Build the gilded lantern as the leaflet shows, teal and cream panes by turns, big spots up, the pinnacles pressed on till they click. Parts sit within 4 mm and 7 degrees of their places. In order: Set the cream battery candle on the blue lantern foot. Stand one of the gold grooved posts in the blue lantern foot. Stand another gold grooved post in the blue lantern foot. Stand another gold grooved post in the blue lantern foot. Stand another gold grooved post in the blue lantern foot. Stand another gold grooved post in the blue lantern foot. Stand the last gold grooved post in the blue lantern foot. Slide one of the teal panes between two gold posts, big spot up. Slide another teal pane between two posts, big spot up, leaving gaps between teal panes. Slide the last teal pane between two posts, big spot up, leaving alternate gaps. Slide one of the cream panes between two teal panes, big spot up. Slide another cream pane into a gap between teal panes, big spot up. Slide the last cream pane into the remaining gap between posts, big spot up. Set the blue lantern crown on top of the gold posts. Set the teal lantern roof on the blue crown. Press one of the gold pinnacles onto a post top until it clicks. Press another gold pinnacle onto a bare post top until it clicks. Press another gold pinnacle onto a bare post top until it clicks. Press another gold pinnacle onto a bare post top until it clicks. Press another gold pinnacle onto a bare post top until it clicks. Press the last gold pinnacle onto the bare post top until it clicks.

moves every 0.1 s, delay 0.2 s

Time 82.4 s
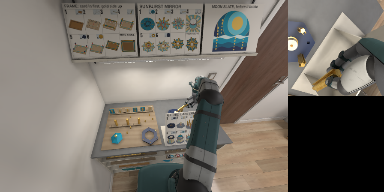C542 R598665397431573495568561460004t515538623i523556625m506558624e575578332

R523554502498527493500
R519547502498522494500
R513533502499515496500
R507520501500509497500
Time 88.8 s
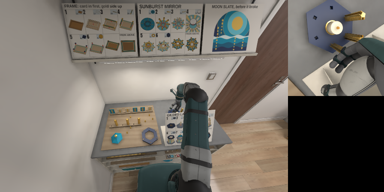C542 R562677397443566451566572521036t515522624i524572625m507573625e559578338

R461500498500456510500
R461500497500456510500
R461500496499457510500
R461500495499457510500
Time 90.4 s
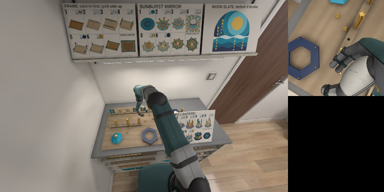C542 R499677389570568479428566477036t515522624i524572625m507573625e513584336

R465500491493457511500
R465501492493457511500
R464502493492457511500
R465501493492457511500
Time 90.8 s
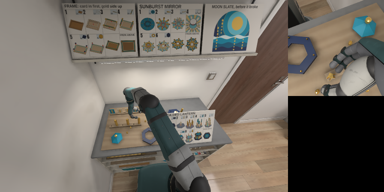C542 R483677386560579514449551431036t515522624i524572625m507573625e504584332

R465501493491458510500
R468501494492462510500
R473502495493467508500
R481501497495477506500
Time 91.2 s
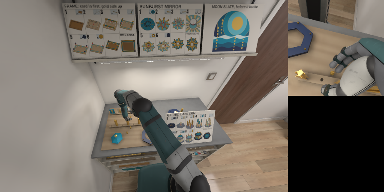C542 R467678384533589533492537407036t515522624i524572625m507573625e497586328

R488500499497486504500
R495500500498493502500
hold
hold
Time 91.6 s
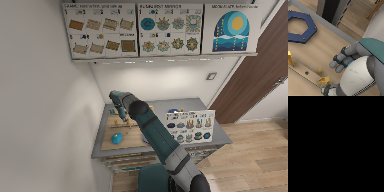C542 R461678383519592534513532406036t515522624i524572625m507573625e494588327

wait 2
R501505500
R501511500
R501520500500501500500
R500525500
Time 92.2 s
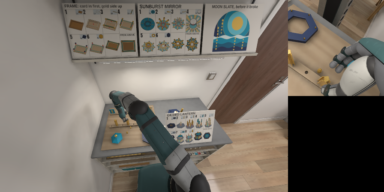C542 R461680383519592534514532406036t515522624i524572625m507573625e494590328

R500526500
R500523500t500505500i500495500m500494500
R501517500i500490500m500490500
R500510500t500505500m500493500
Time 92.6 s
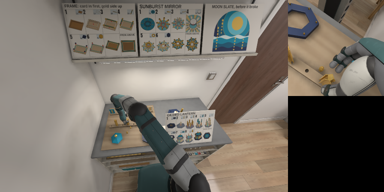C542 R461691383519592534513532406035t515522624i524571625m507572625e493596329

R500505500t500504500i500496500m500495500
Rt500504500i500498500m500497500
Rt500504500
Rt500502500m500499500
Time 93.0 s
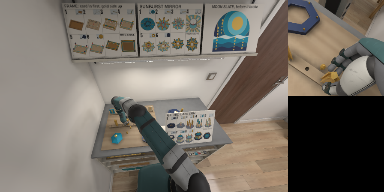C542 R461694383519592534513532406021t515527624i524563625m507564625e493598330

Rt500507498i499496499m499496499
Rt500502500i500499500m500499500
Rt500508498i499497499m500496499
Rt499501501i500499501m500499501
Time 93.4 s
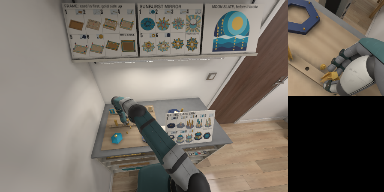C542 R461694383519592534513532406014t516532624i524561625m506561625e493598330

Rt500503499i500498500m500498499
Rt501508498i499496499m500495498
Rt501512496i499494498m500494497
Ri499496498
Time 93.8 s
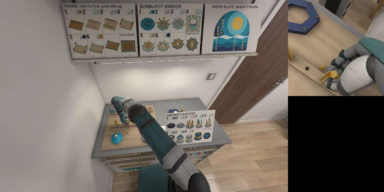C542 R461694383519592534513532406010t515534624i524559625m506559625e493598330

Rt501512496i499494498m499492497
Rt501509498i499496499m499493498
Rt501509497
hold
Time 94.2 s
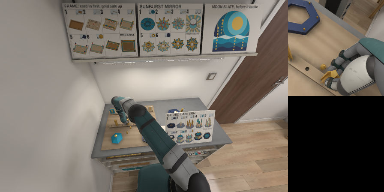C542 R461694384519592534513532406008t516536623i523558625m506559625e493598330

Rt501507498i500498499m500495498
R499497499t500505498m500496498
R499494498i500499499
R498492497501501500500t500504499i500499500
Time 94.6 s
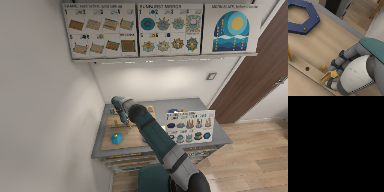C542 R461693383519592533513531406009t515535624i524558625m506559625e493597330

R497493496t500506499i500498500
R496494494500500499500t501508498i499497500m500494498
R496496493500500499500t501509497i499496499
R495498492t501509497i499495498
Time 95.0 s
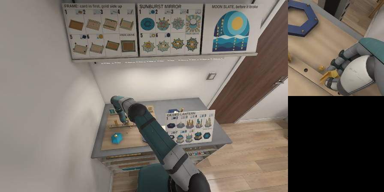C542 R460691382520592534513532406008t515536624i524559625m506558625e492595328

R494499491500500499500t501510497i499494498m500494498
R495500491500500499500
R496499492500501499500
R497496494500501499500t500509497i499494498
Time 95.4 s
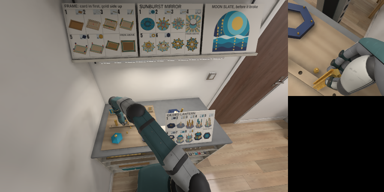C542 R458690378521592534513532406005t516537623i524558625m506557625e491593327

R499491497
R500484499
R501479501
R505481502501503500500
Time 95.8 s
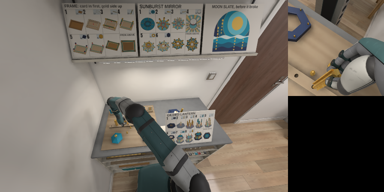C542 R457686377522591534512532406005t515538623i524558625m506557625e491591325

R510484504503507500500
R519478507506514500500
R529470510509521500500
R538465514511528500500t501510497m500494497
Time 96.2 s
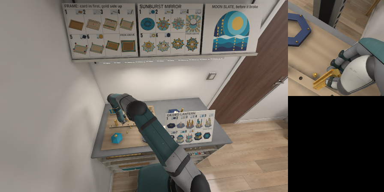C542 R462678378526590536503536407005t515538623i524558625m506557625e494583324

R544467517512533500500t501511496i498493498m499493497
R547476519512537500500t501513495i498492497m499492496
R549487520512539501500t501514495
R551497521513541501500i499491497m500492496
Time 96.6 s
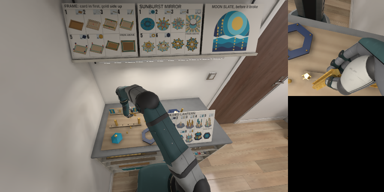C542 R480665385543583535462551423005t516538623i523558625m506556625e507568323

R552503522513542502500t501512496i499492497m500493496
R553505523512542503500t501513495m500492496
R553505523512543503500t501514495i498492497
R553505523512543504500
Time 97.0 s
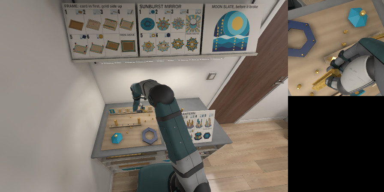C542 R505665395558580516424560476004t516538623i524557625m506556625e520562325

R554505523512543505500
R555505522511542506500
R555504523511542506500
R557504523512542507500
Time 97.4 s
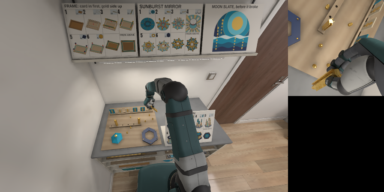C542 R525667402556583495421555528004t516538623i524557625m506556625e532561326

R558505522513542508500
R558505522513542509500
R559505522513541509500
R560506522514541510500
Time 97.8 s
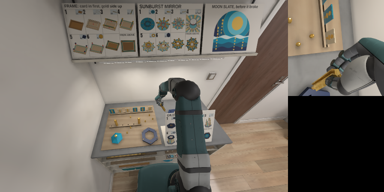C542 R548670411538590480450538578004t516538623i524557625m506556625e544561328

R561508521515540511500
R560514520515538511500
R558520518515536511500
R551525516514531511500
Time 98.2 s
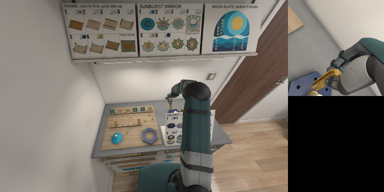C542 R572674420512598485500515599004t516538623i524557625m506556625e556565330

R542527513512525509500
R529523509509517506500
R518516505506510503500
R508508502503504501500t501512496i499493498m499493497
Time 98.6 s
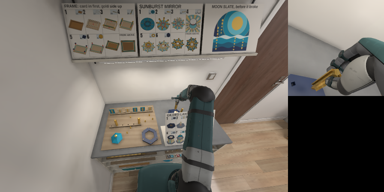C542 R589684426495600500536502593004t516538623i524557625m506556625e565574334

Rt501509497i499494498m500494497
hold
Rm500494497
hold
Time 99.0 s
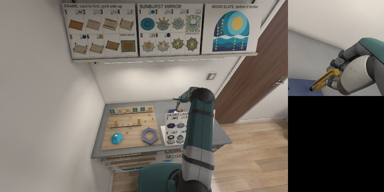C542 R591686427494600503539500592004t516538623i524557625m507556625e566575334

R501502499501501500500
R501503499502502500500
R501504499503502500500
R501505499503502500500
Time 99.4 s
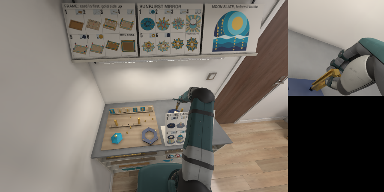C542 R591686427494600505540498592005t516537623i524557625m506556625e566575334

R501505499
R501505500
R500506500
R500507500
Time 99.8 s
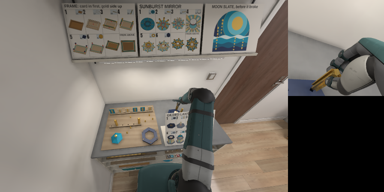C542 R592688427494600507542496591005t516537623i524557625m506556625e567576335

R500506500
R500504500
hold
hold
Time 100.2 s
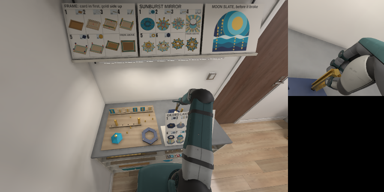C542 R592691426494600507542496591005t516537623i524557625m506556625e567578336

R500500500
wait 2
R500502500t500508497i498495498m500495497
R500505500t500507498
R500507500m500495498
R499508500t500505499i499496499m500497499
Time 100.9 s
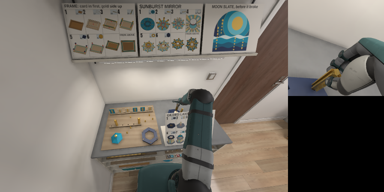C542 R592692427494600507542496591005t516537623i523557625m507556624e567579336

R499506500t500502500i500499500m500499500
Rt500499500i500501500m500501500
Rt500497500i500503500m500503500
Rt500495500i500505500m500505500
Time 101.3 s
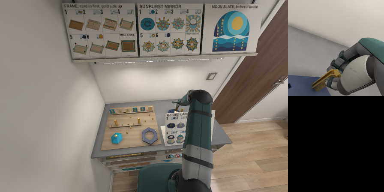C542 R592694427494600507542496591007t516536624i524558625m507556625e567580337

Rt500491500i500509500m500511500
Rt500493500i500507500m500509500
Rt500496500i500504500m500505500
hold
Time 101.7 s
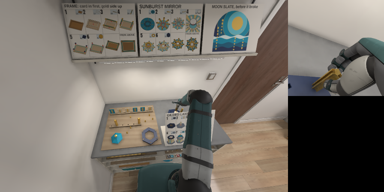C542 R591694427494600507542496591023t515528624i523566625m507566625e567580337

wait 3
R500496500
R500492500
R498486499499499500500
R495481498498496498500t500494500i500505500m500506500
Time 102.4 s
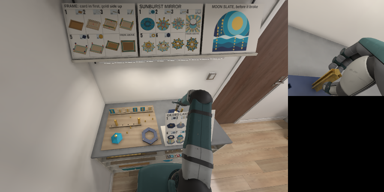C542 R591693427494600507542496591025t515527624i523567625m507567625e567579336

R487479496494490495500
R477482493490483492500
R466488490487474489500
R459494487484467487500
